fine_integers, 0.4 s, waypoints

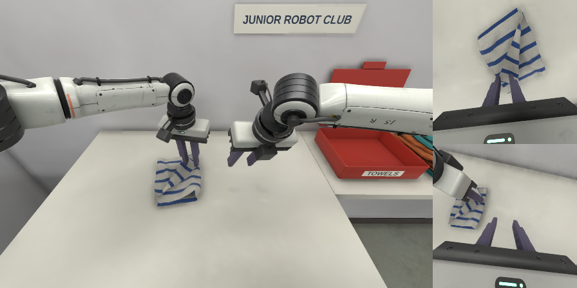R 514 -66 886, 40 20 -90, 18 -97 -13, 45. L 582 81 815, 12 -2 -99, 20 98 0, 24. Base. Head 0 40. Camera 155 0 1248, 76 0 -64, 0 -100 0
51382,-6634,88568,-28958,-2175,-6295,4457,58242,8112,81471,2992,30051,-172,2375,0,0,0,-7,7008

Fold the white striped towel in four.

51460,-7315,88535,-28968,-2180,-6292,4457,58232,8127,79846,2983,30051,-180,2375,-3,1,2,-21,7006
